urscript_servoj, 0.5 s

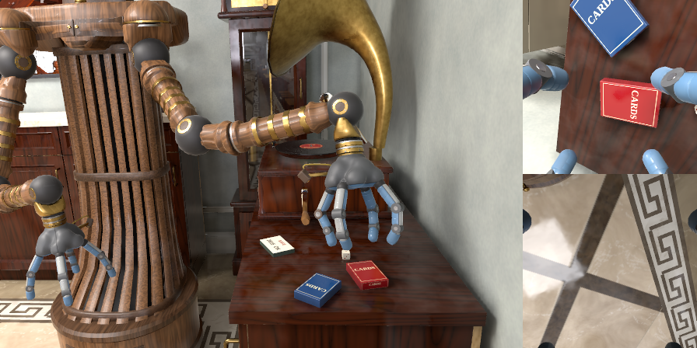R joints 33 22 -86 105 24 -98 35, 485 74 601, 4 11 -99, 91 40 8, 195, tips 0 -110 179, 109 0 179, 0 109 179, -109 0 179. L joints 28 58 49 63 -23 -93 -11, 666 860 819, 35 9 -93, -48 -84 -26, 116, tips 0 68 179, 68 0 179, 0 -68 179, -67 0 179. Torso joints 248. Camera 1488 723 1197, -96 -8 -27, -7 100 -4
servoj([0.5837, 0.3800, -1.5012, 1.8310, 0.4161, -1.7182, 0.6045]) # right
rq_move(0) # right
set_thumb([0.000, -0.110, 0.179]) # right
set_index([0.109, 0.000, 0.179]) # right
set_middle([0.000, 0.109, 0.179]) # right
set_ring([-0.109, 0.000, 0.179]) # right
servoj([0.4931, 1.0128, 0.8514, 1.0966, -0.4070, -1.6233, -0.1890]) # left
rq_move(104) # left
set_thumb([0.000, 0.068, 0.179]) # left
set_index([0.068, 0.000, 0.179]) # left
set_middle([0.000, -0.068, 0.179]) # left
set_ring([-0.067, 0.000, 0.179]) # left
set_torso([0.248])

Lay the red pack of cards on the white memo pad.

servoj([0.5833, 0.3800, -1.5010, 1.8300, 0.4158, -1.7175, 0.6045]) # right
servoj([0.5454, 1.0516, 0.8376, 0.9294, -0.4133, -1.5203, -0.1566]) # left
rq_move(113) # left
set_thumb([0.000, 0.065, 0.179]) # left
set_index([0.065, 0.000, 0.179]) # left
set_middle([0.000, -0.065, 0.179]) # left
set_ring([-0.065, 0.000, 0.179]) # left
